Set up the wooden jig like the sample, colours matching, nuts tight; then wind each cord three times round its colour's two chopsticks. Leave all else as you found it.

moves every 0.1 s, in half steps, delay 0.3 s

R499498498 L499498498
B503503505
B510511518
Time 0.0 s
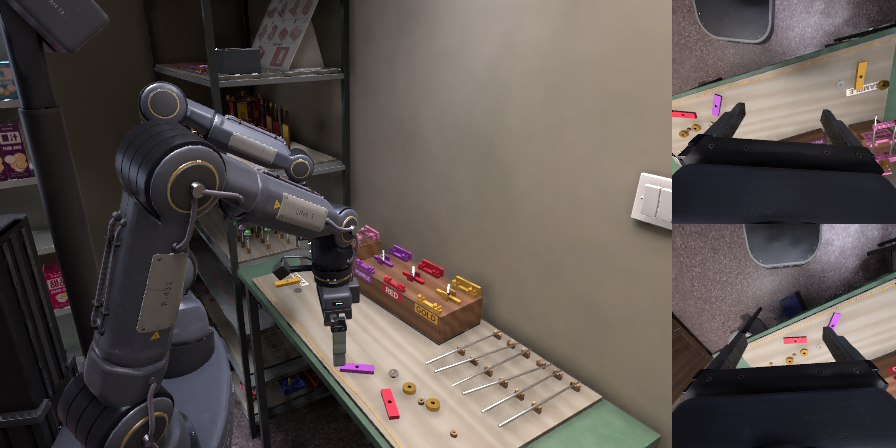C522 R493630426500600500484500599110e450533372 L472628514500600500484500599110e404534497

R498500501 B520523535
B529534551
B535542562
B538546569
B537546569
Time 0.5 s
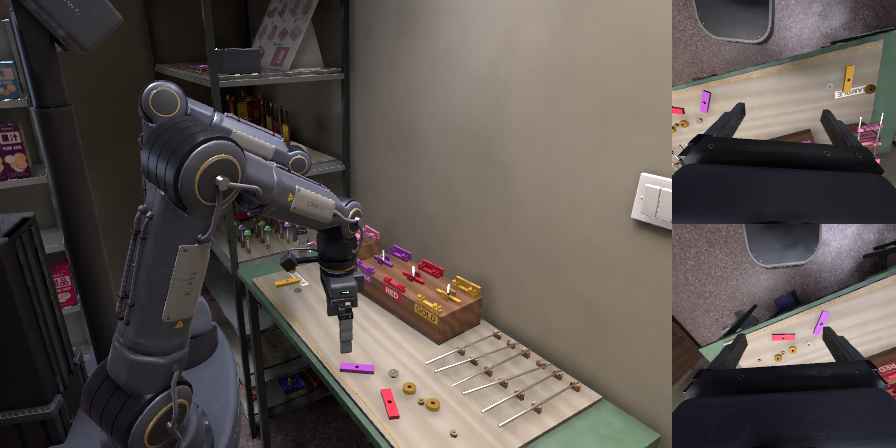C522 R497630443500600500475500597110e460533386 L469628529500600500475500597110e403534507

B536544567
B531537557
B522526540
B513515524
hold
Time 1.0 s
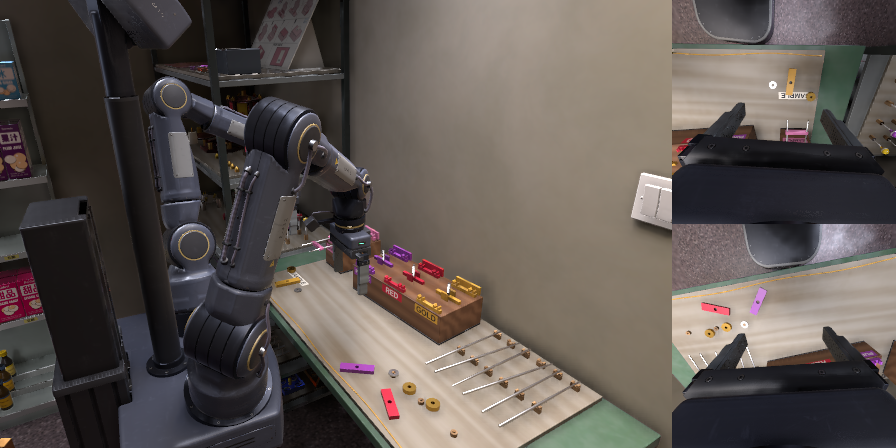C522 R501630492500600499454500589110e478533427 L454629569500600499454501589110e395534531

hold
hold
hold
hold
hold
